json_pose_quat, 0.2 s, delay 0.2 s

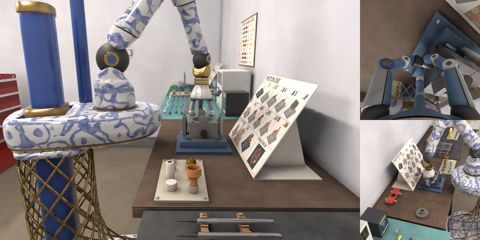R 399 53 77, -3 -8 -100, -25 -96 9, 21, tips 0 -21 146, 15 8 146, -14 8 146. Base. Camera 79 -943 337, 22 95 -24, 97 -23 -1
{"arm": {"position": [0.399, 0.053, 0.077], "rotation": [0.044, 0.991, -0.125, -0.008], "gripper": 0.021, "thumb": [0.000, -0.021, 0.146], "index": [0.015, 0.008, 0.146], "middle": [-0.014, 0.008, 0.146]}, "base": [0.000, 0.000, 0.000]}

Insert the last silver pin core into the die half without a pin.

{"arm": {"gripper": 0.025, "thumb": [0.000, -0.023, 0.147], "index": [0.017, 0.009, 0.146], "middle": [-0.016, 0.009, 0.146]}}
